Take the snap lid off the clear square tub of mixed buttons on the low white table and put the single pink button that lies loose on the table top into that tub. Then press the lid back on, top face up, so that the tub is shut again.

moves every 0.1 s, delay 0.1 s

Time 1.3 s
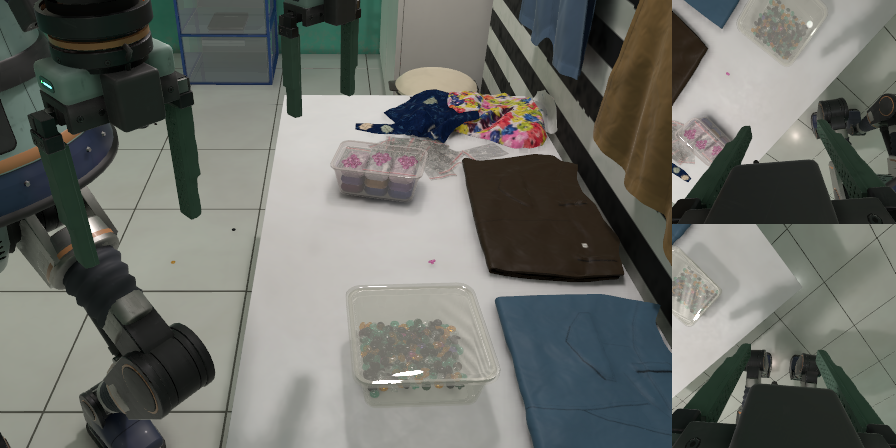C535 R462575352501600500429500430080e398533325 L494585436500600501429500430080e485532507

hold
R500502500 L500502500
R500509500e500509500 L500509500e500509500
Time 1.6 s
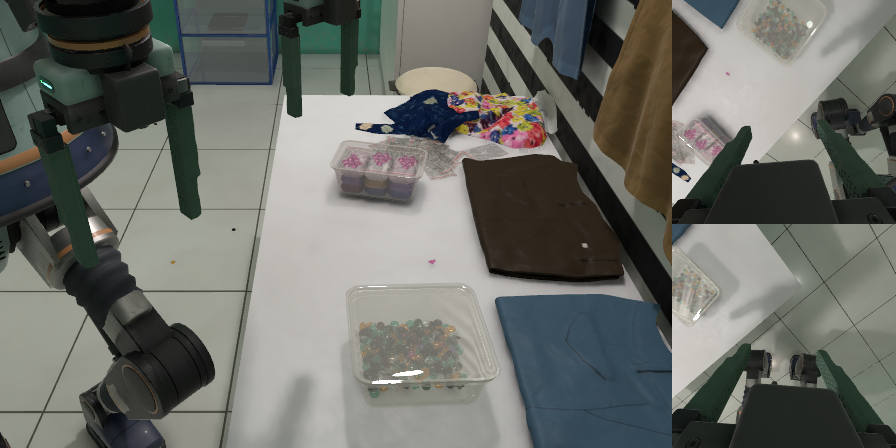C535 R462575352501600500429501430080e398533325 L494586436500600501429500430080e485532507

R500517500e500517500 L500517500e500517500
R500523500e500522500 L500523500e500522500
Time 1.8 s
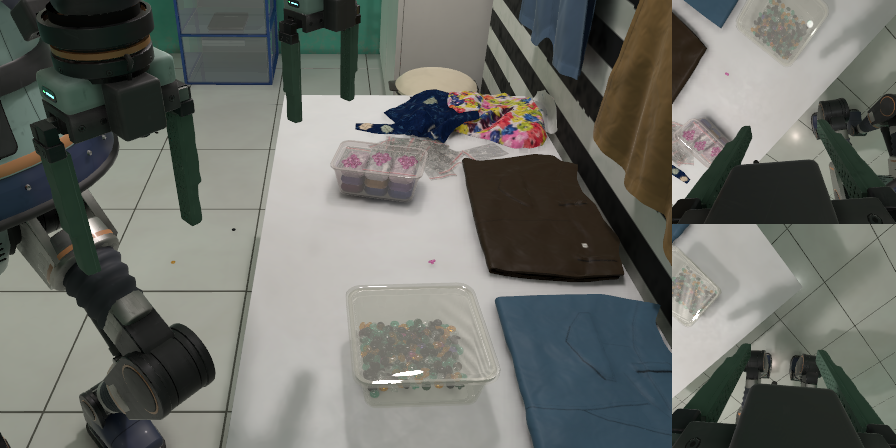C535 R462579352501600500429500430080e398536325 L494590436500600501429500430080e485536507

R500526500e500524499 L500526500e500524500
R500524500e500523500 L500524500e500523500
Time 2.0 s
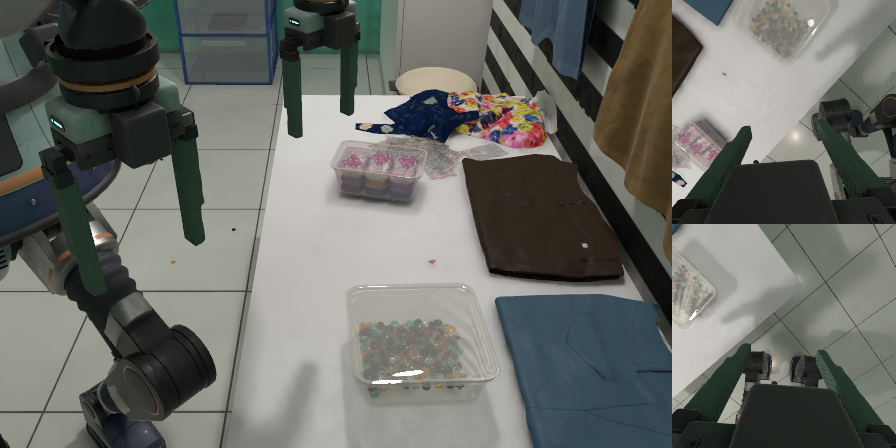C535 R462584352501600500429501430080e398542325 L494595436500600501429501430080e485541507

R500522500e500522500 L500522500e500522500
R500521500e500521500 L500521500e500522500
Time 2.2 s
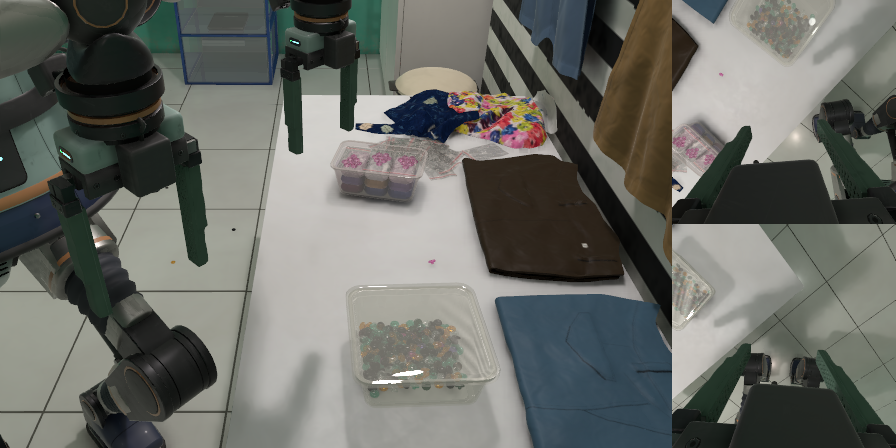C535 R462589352501600500429501430080e398547324 L494600437500600501429501430080e485546507

R500521500e500521500 L500520500e500521500
R500519500e500520500 L500518500e500520500
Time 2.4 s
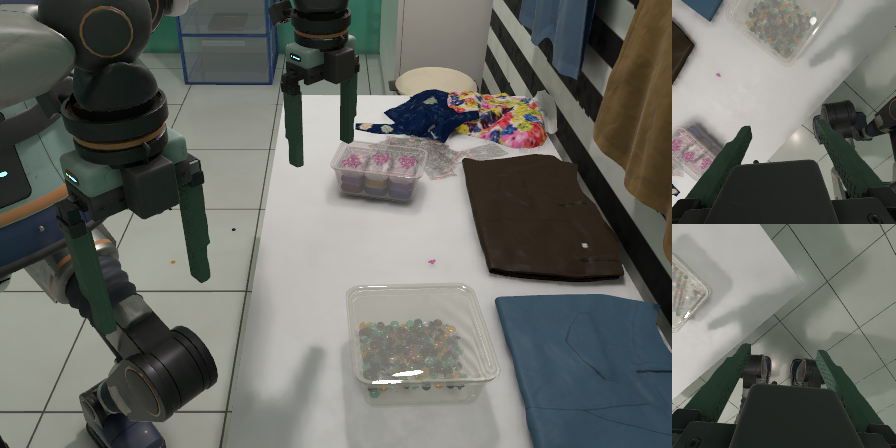C535 R462594352501600500429501430080e398551324 L494605437500600501429500430080e485551507

R500512500e500515501 L500512500e500515500
hold
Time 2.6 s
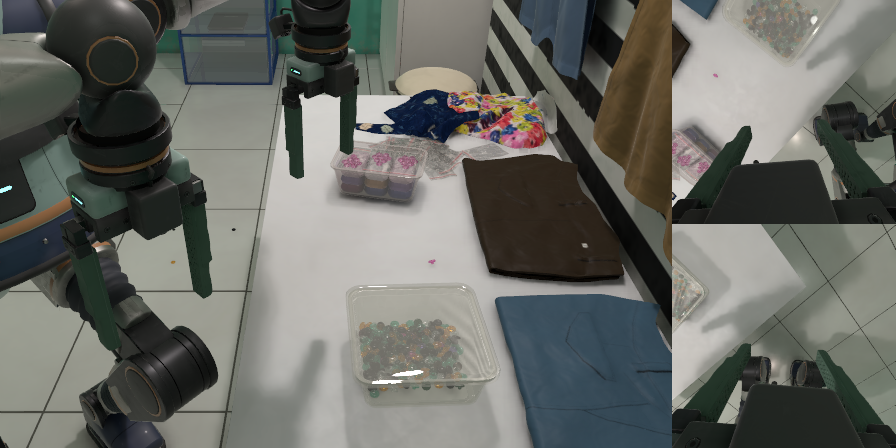C535 R462597352501600500429500430080e398555325 L494608436500600501429500430080e485555507

hold
hold
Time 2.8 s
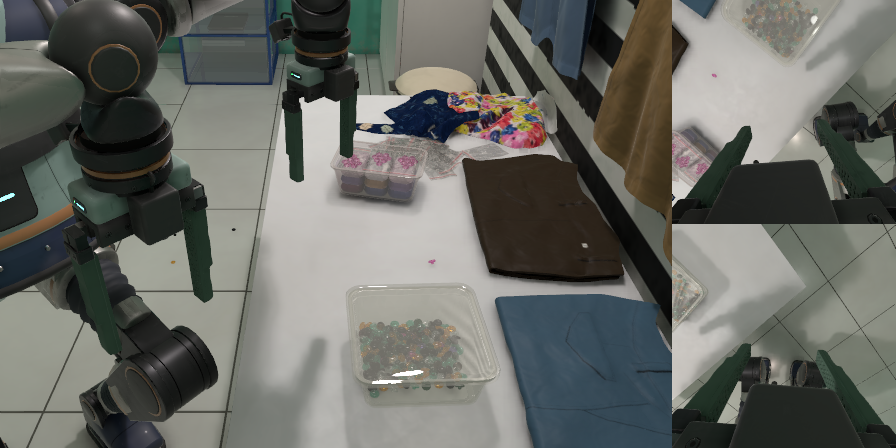C535 R462597352501600500429500430080e398555325 L494608436500600501429500430080e485555507

L500501500
hold
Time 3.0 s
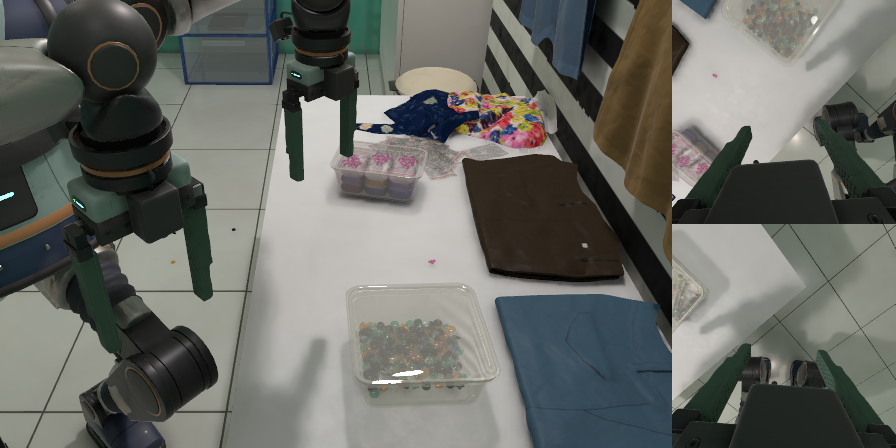C535 R462597352501600500429500430080e398555325 L494608436500600501429500430080e485555507

hold
Re497485501
Re492470502
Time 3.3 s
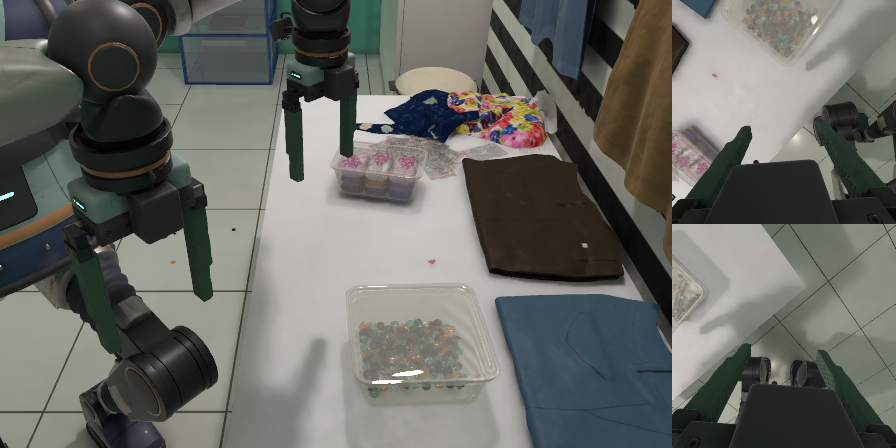C535 R462597352501600500429501430080e397553325 L494608436500600501429500430080e485555507

Re492466505
Re493467508
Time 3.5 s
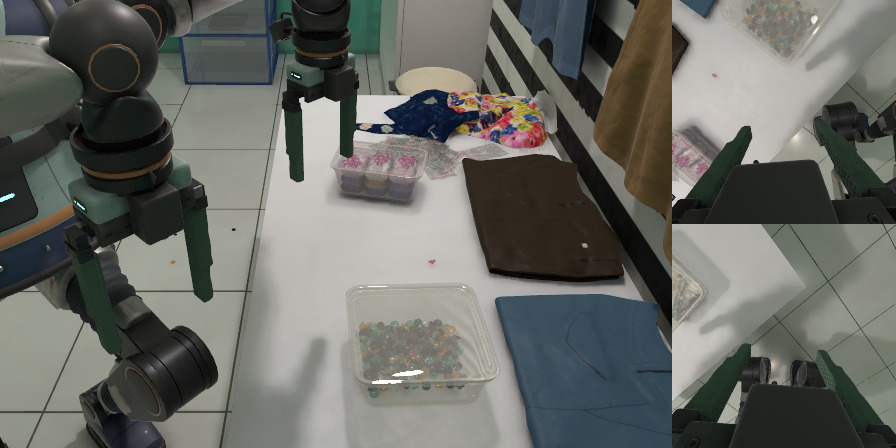C535 R462597352501600500429500430080e395545326 L494608436500600501429500430080e485555507

Re495470510
Re495470513
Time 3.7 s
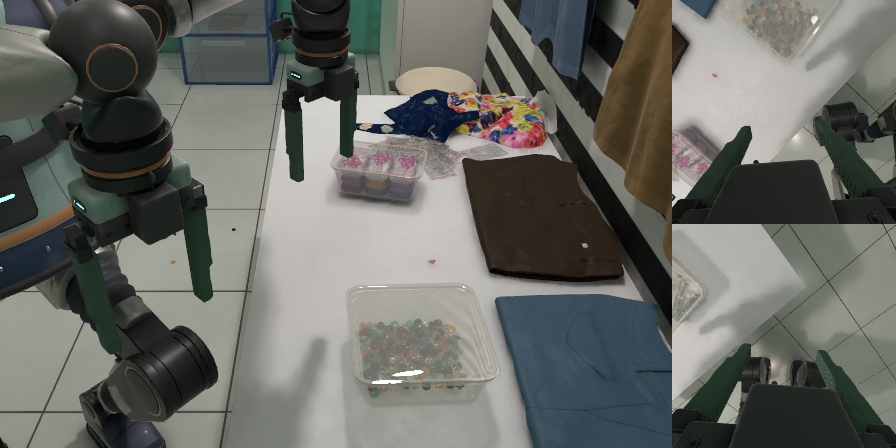C535 R462597352501600500429500430080e394538328 L494608436500600501429501430080e485555507

R499500499e496470516
Re497472518
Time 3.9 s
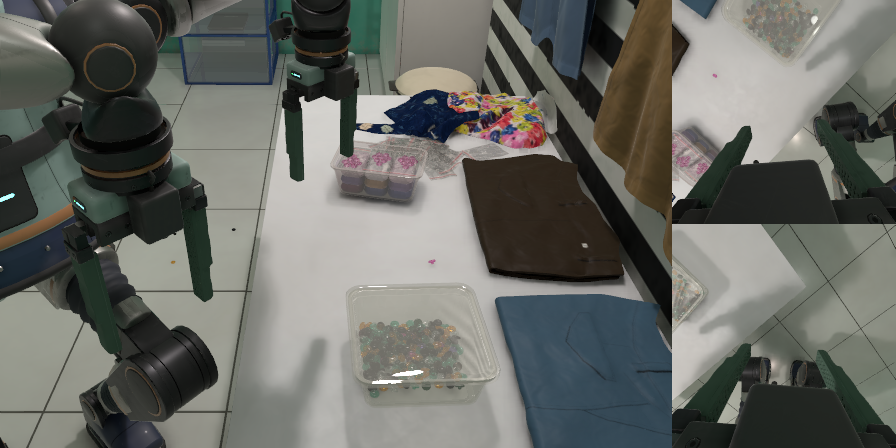C535 R462597352501600500429500430080e393532331 L494608436500600501429501430080e485555506

Re499474520
Re500476523
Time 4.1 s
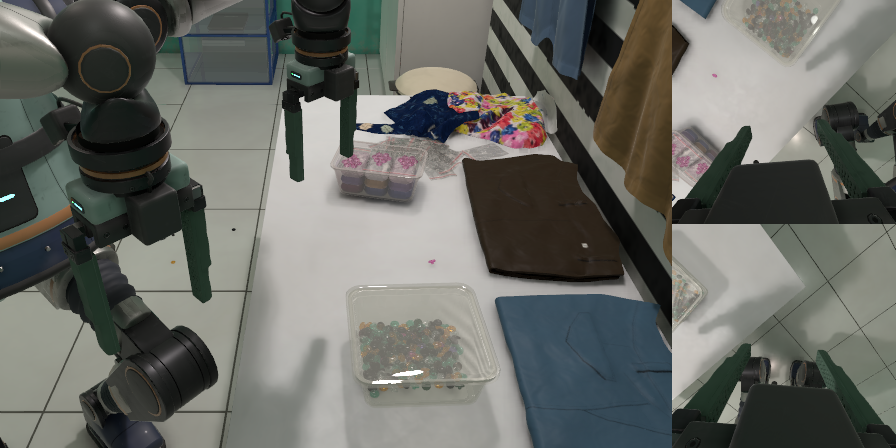C535 R462597352501600500429501430080e393526336 L494608436500600501429501430080e485555507

Re501478525
Re501481526
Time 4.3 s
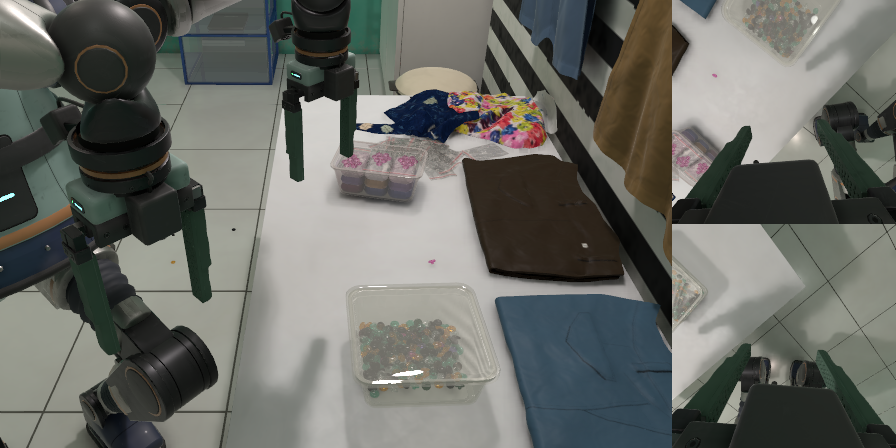C535 R462597352501600500429500430080e393521341 L494608436500600501429500430080e485555507

Re502484526
Re503485528
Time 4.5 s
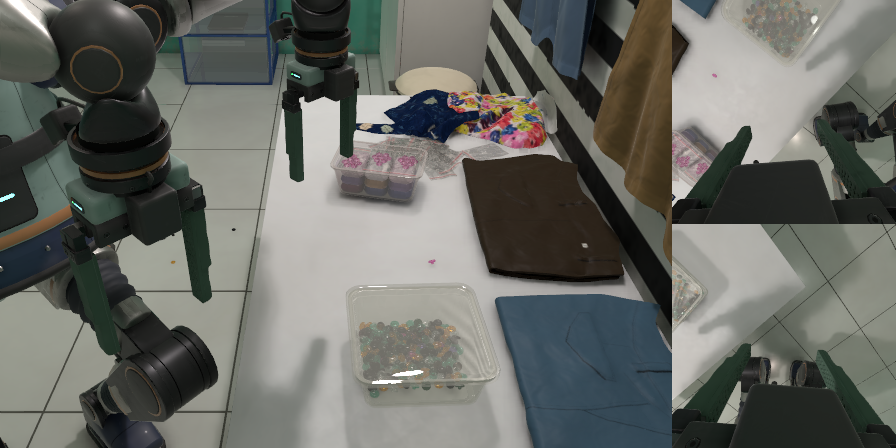C535 R462597352501600500429501430080e393517347 L494608436500600501429501430080e485555506

Re504487529
R500500500500500500460e505490529 L500500500500500500460
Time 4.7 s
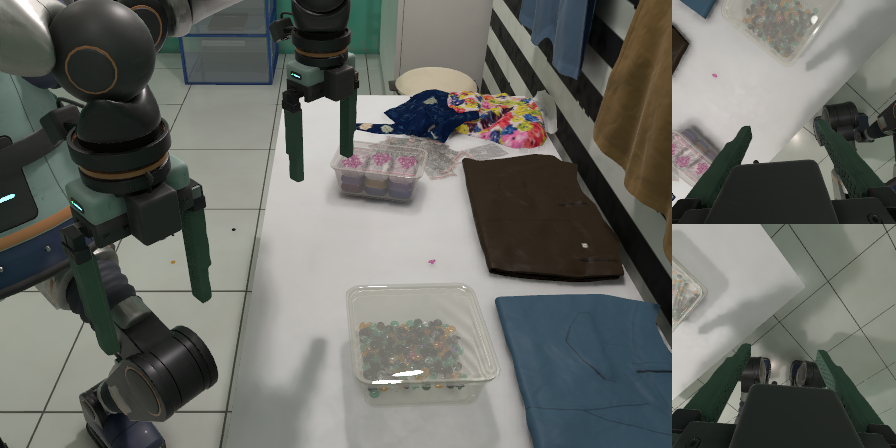C535 R462597352501600500429501430080e394514353 L494608436500600501429501430080e485555507

R503504504502502496460e500493517 L506505503500501500460
R508511512504505490460e493495498 L515512507500503500460
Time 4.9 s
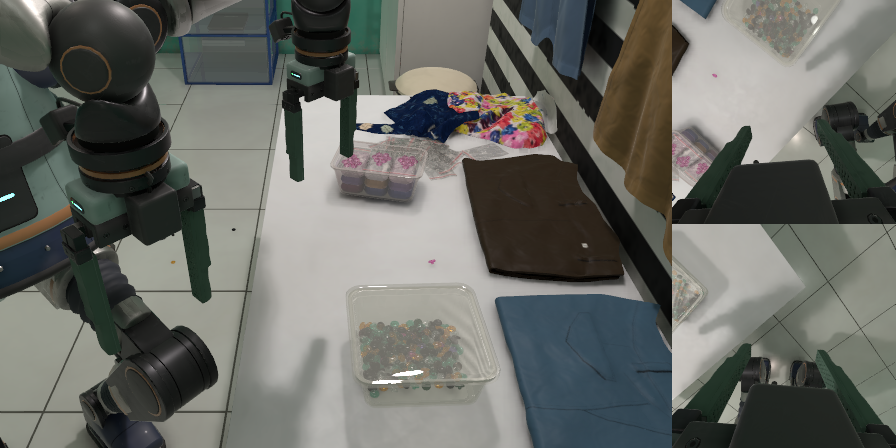C535 R462597353502600500429501430070e394513358 L495608437500600501429501430072e485556507

R510515518506506486462e489496486 L520517509500505500462
R511516520507506484500e488498483 L522518510500505500500
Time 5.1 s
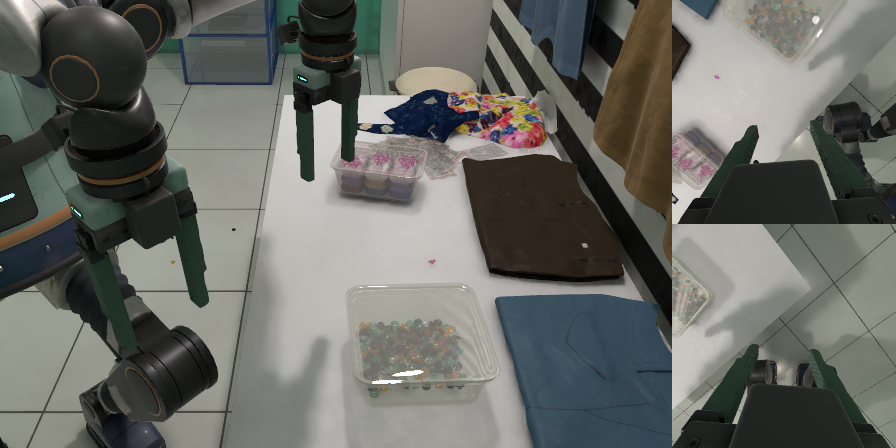C535 R464600356511599504426510433052e392512355 L499611438500600501427500432054e485563508

R511515519507506484500e490500484 L522518510500505500500
R511514519507506484500e493501487 L521518511500505500500
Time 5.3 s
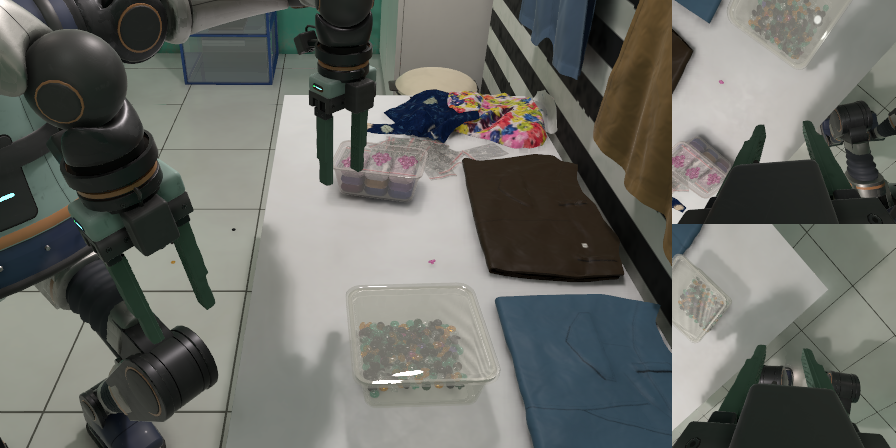C535 R466604360523597508426523437034e390512352 L503615441499600500424500435036e485572508

R512514520507506484500e497502491 L521518511501504499500
R512514519507506484500 L522518510501504499500
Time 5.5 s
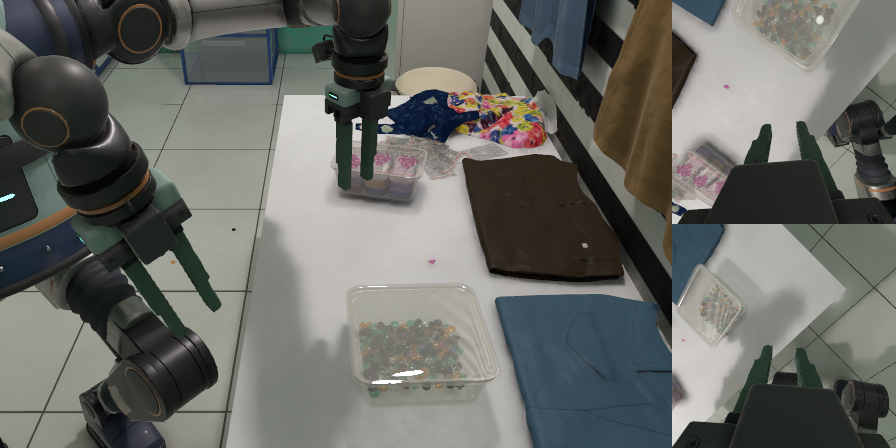C535 R469607364535593512426535442028e389512350 L508619443499600500422499438030e484577508

R511514519507506484500 L522517510500505499500
R511513518507506485500 L522517511500505500500
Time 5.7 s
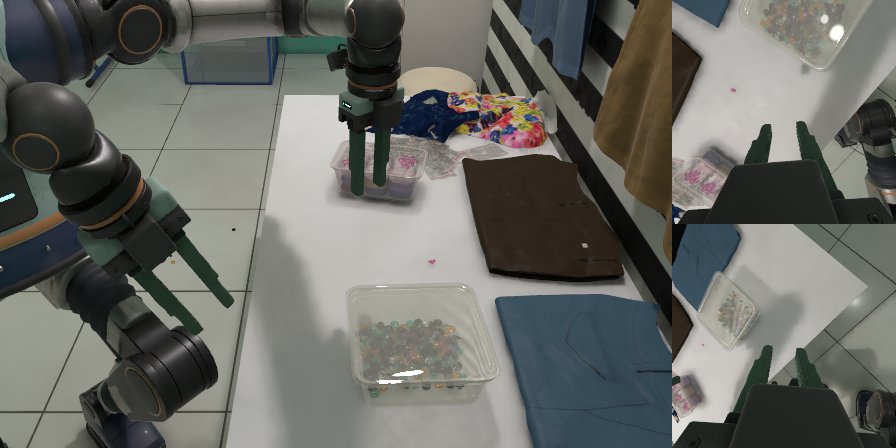C535 R471610368546587515429547448028e390513350 L513623445500600501420500440030e484580508

R511513518507506485500 L522517510500505500500
R511513517506506484500 L522517510500505499500
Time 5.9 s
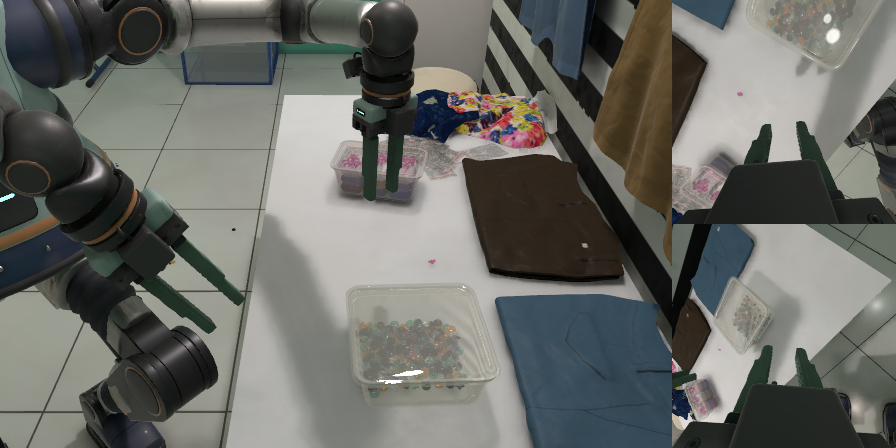C535 R473613372556581517432557454028e392514352 L518627447499600500418499443030e483580508

R511512518506506484500e518512508 L521518510500504499500
R511512518507506484500 L521518510500504500500
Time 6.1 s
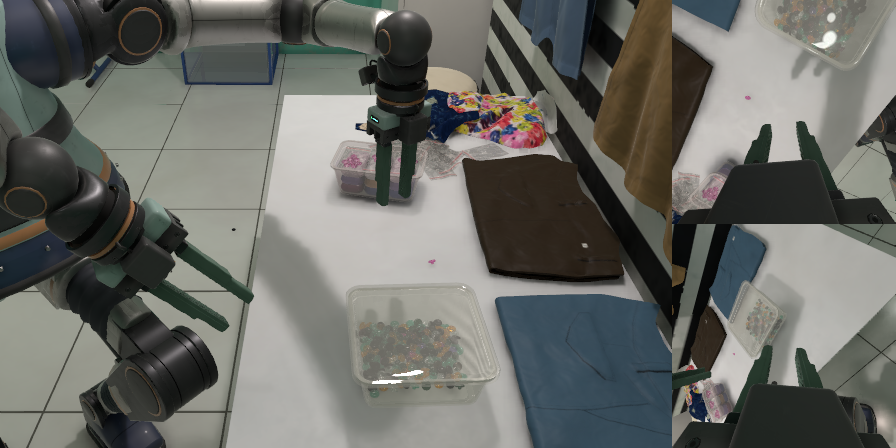C535 R476616376566573518437567459028e396516354 L522630449499600500416500446030e483581508

R511512517507506484500 L523517510500505499500
R510512517506506484500e522530496 L522517510500505499500
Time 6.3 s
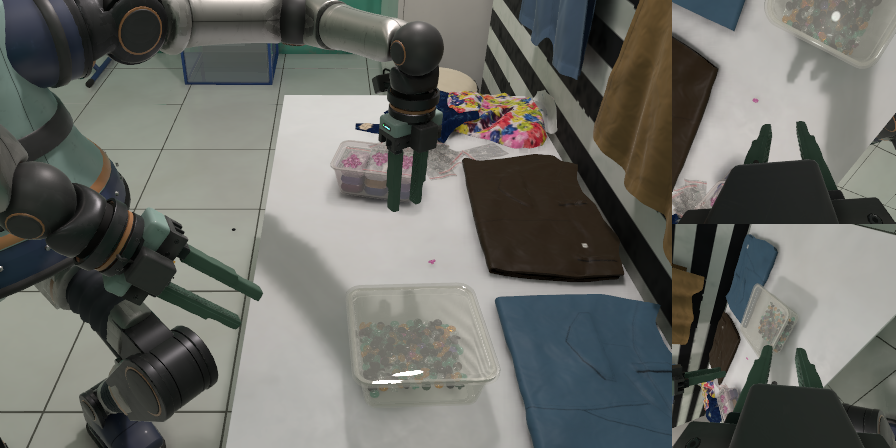C535 R478619380575564519444576466028e401521354 L527634452499600500414499449030e484581508

R510512517506507483500e522538488 L520517509500505500500
R510511517507506484500e520543485 L518517507500505500500
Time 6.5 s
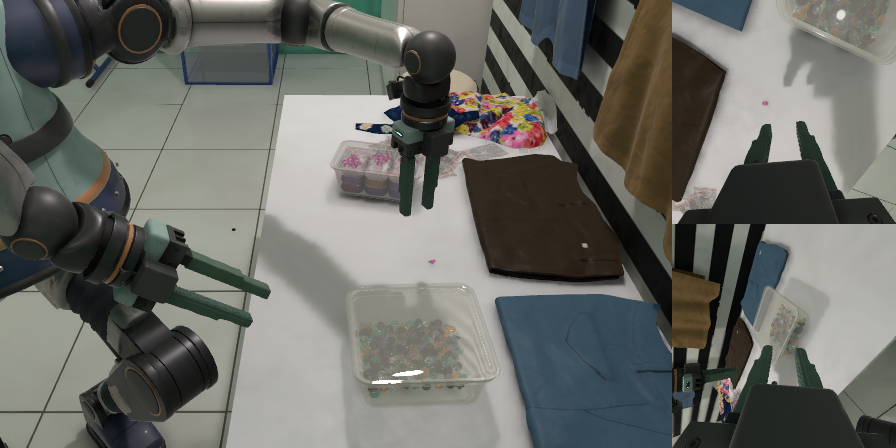C535 R480622384583553518452583473028e406529352 L532638454499600500412499452030e484581506

R510511517507506484500e519549486 L515518506500504499500
R510511517507506484500e517555488 L511519505
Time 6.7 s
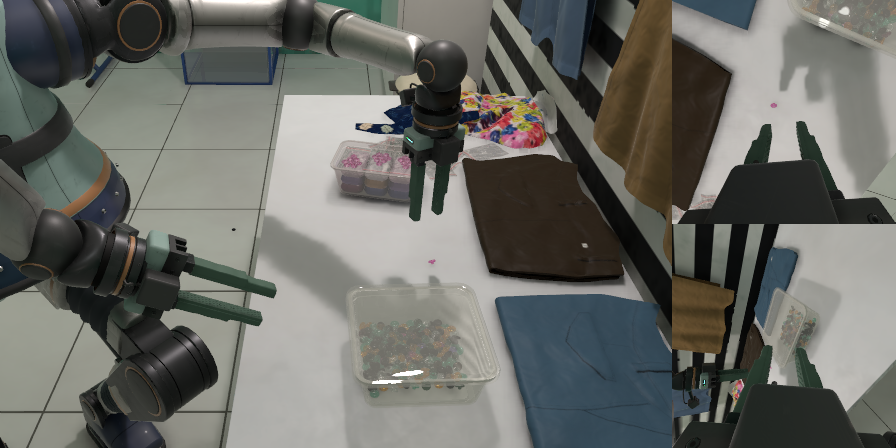C535 R482624388589542516461590479028e410540349 L536642455499600500410499456030e485584505

R509511517506506484500e513559490 L507520503
R508511517506506484500e510561496 L503521501
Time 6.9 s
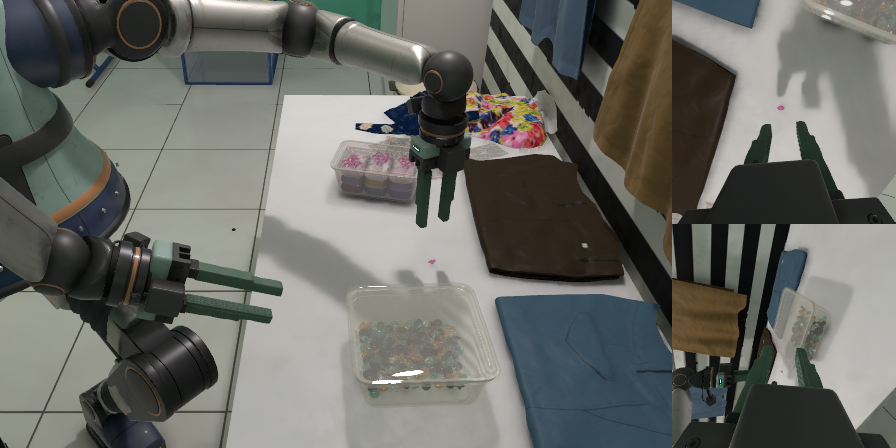C535 R484627391594531514471595486028e413552347 L538646456500600500410500456030e485586504

R508512517507506484500e507562501 L502520501e499505499
R508512516507506484500e503563506 L500520501501500500500e499508497
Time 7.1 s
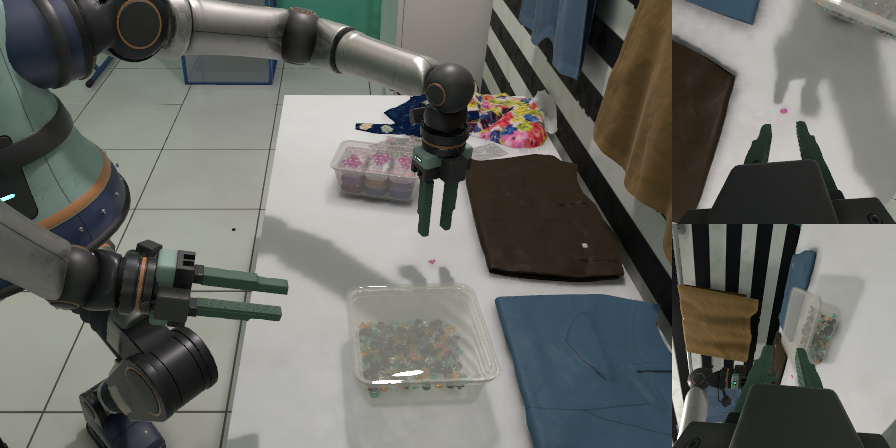C535 R486629395598519511482598491028e415566347 L538651457500600499410500456030e485588504

R509517514506505487500e497560507 L500514500
R511523511504503491500e492557507
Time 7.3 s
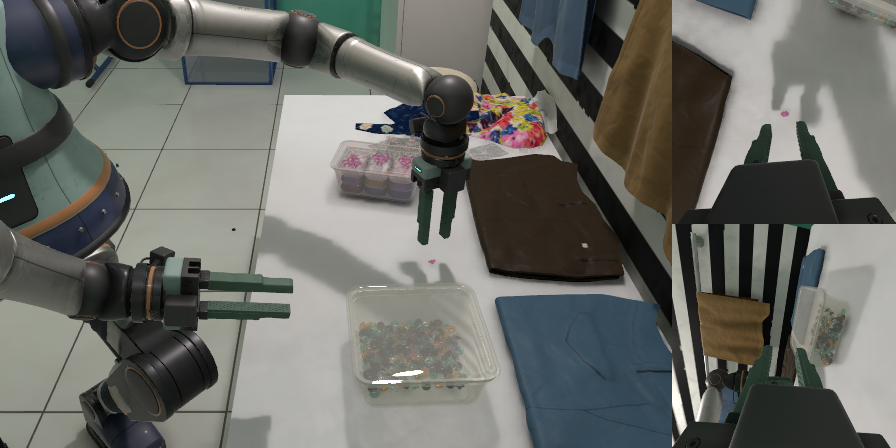C535 R488632398600507507493600497028e414579349 L538655457500600500410500456030e484590503

R513528506502502495500e489550507 L500501500
R516531503e487543507
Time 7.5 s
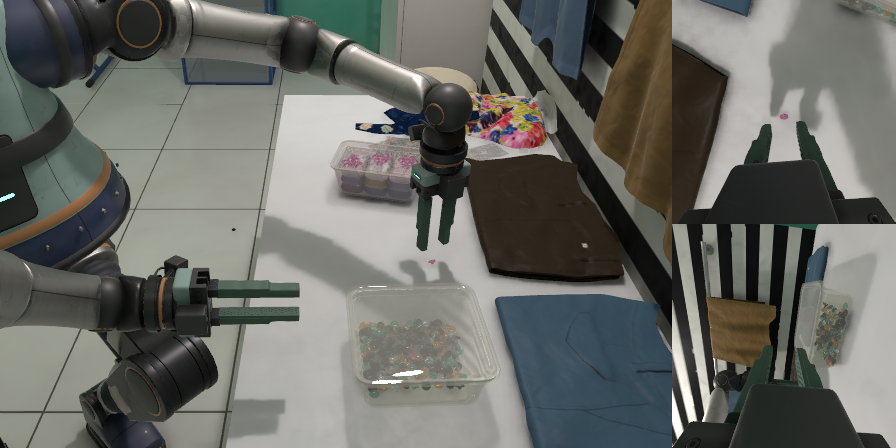C535 R491638400600501504499600499028e412590350 L538655457500600500410500456030e484590503

R519525502e489533508
R520515501e492521508
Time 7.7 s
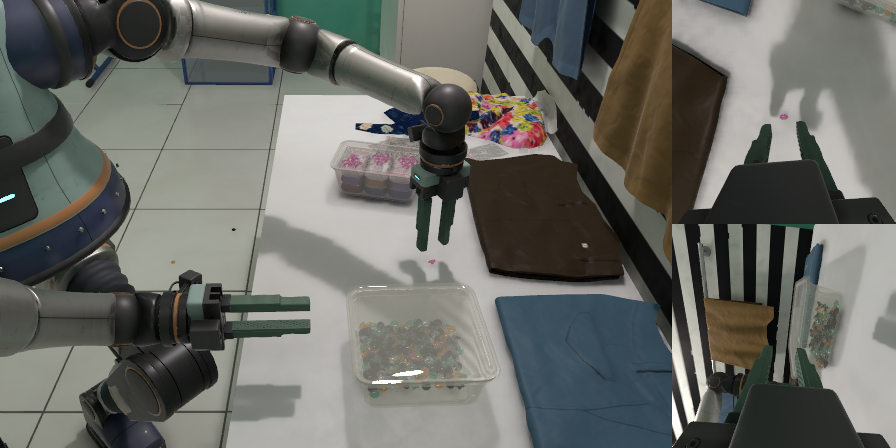C535 R495644400600500504500600500028e409598352 L538655457500600500410500456030e484590503

R515507501e496511506
hold
